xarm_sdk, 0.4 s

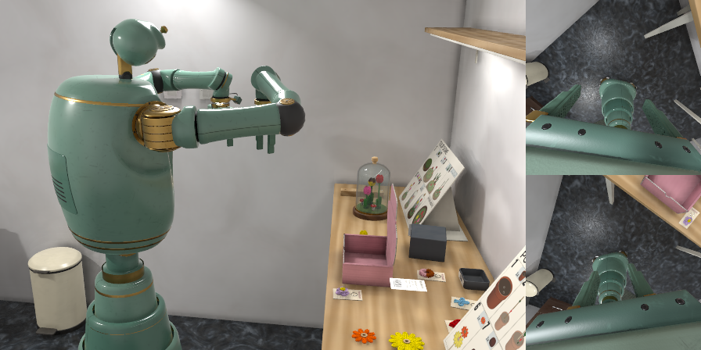R 441 -129 349, -1 0 -100, 0 -100 0, 50. L 442 147 320, 0 0 -100, 0 -100 0, 110. Base. Camera -489 -1463 765, 54 79 -30, 82 -57 0
right.set_servo_cartesian([440.7, -129.2, 349.4, -179.9, 0.4, -0.1])
right.set_gripper_position(386)
left.set_servo_cartesian([442.4, 147.4, 320.1, 180.0, 0.1, 0.0])
left.set_gripper_position(850)
base.move(0.0, 0.0, 0.0)

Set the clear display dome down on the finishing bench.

right.set_servo_cartesian([441.1, -129.2, 349.2, -179.9, 0.4, -0.1])
left.set_servo_cartesian([442.7, 147.4, 320.0, 180.0, 0.1, 0.0])
base.move(43.3, -1.7, -0.7)
